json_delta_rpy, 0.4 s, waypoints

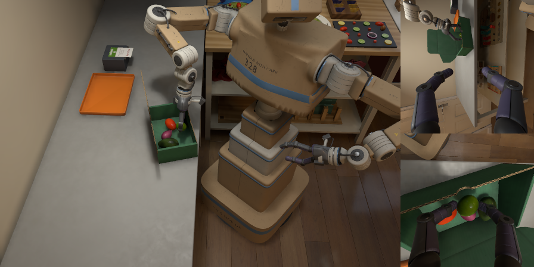R 406 -171 67, 27 11 -96, 74 61 28, 36, tips 0 -27 145, 0 26 146. L 325 272 190, 29 -88 -37, -28 29 -91, 57, tips 0 37 146, 0 -36 147. Base. Camera 1120 588 1219, -48 -44 -76, -67 74 0

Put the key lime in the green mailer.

{"right": {"position": {"x": 10.4, "y": 3.3, "z": -37.6}, "rotation": {"roll": 0.0, "pitch": -0.6, "yaw": 0.0}, "grip": 0.17, "thumb": {"thumb_x": 0.0, "thumb_y": 6.2, "thumb_z": -1.6}, "index": {"index_x": 0.0, "index_y": -9.3, "index_z": -2.3}}, "left": {"position": {"x": 0.0, "y": -0.1, "z": 0.2}, "rotation": {"roll": -0.1, "pitch": 0.0, "yaw": -0.1}, "thumb": {"thumb_x": 0.0, "thumb_y": -0.2, "thumb_z": 0.0}, "index": {"index_x": 0.0, "index_y": -0.4, "index_z": 0.0}}, "base": {"forward": 0.1, "left": 0.0, "turn_left": 0.0}}
